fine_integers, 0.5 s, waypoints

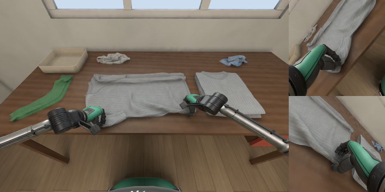R 470 -229 816, 1 0 -100, 100 5 1, 47, tips 14 16 124, 21 77 126, 4 77 125, -12 78 122, -28 80 109. L 386 207 826, 1 1 -100, -94 34 0, 0, tips 17 -40 126, 22 -55 126, 9 -54 127, -12 -47 122, -28 -49 109. Base. Head 0 45. Camera 114 0 1343, 65 0 -76, 0 -100 0
47015,-22915,81566,21590,22692,55,4666,1444,1564,12434,2098,7733,12555,362,7727,12523,-1244,7845,12153,-2800,8012,10940,38629,20739,82601,-18006,25610,65,0,1730,-3981,12588,2222,-5453,12631,930,-5432,12669,-1224,-4685,12209,-2792,-4915,10904,0,0,0,-5,7839

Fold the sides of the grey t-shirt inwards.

46929,-22909,81618,21612,22705,23,4705,1463,1572,12436,2098,7777,12565,457,7817,12511,-1241,7865,12148,-2757,7944,10911,38645,20728,82586,-18010,25611,70,0,2110,-8661,9826,1905,-2960,11289,458,-3852,11808,-1220,-4661,12197,-2784,-4911,10904,-3,2,0,-11,7835
